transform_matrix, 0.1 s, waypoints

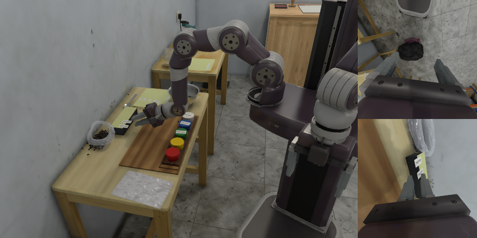R 255 -677 52, 38 -82 -42, 18 -38 91, 20. L 404 90 280, 0 0 -100, 0 100 0, 94. Base. Camera 934 162 755, -63 -55 -55, -63 77 -4
right matrix: 0.907 0.181 0.381 0.255 0.422 -0.384 -0.821 -0.677 -0.002 0.905 -0.425 0.052; gripper: 0.020
left matrix: -1.000 0.000 -0.002 0.404 0.000 1.000 0.001 0.090 0.002 0.001 -1.000 0.280; gripper: 0.094
base: 0.000 0.000 0.000

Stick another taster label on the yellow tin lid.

right matrix: 0.907 0.181 0.381 0.262 0.422 -0.385 -0.821 -0.692 -0.002 0.905 -0.426 0.049
left matrix: -1.000 0.000 -0.001 0.403 0.000 1.000 0.001 0.089 0.001 0.001 -1.000 0.280
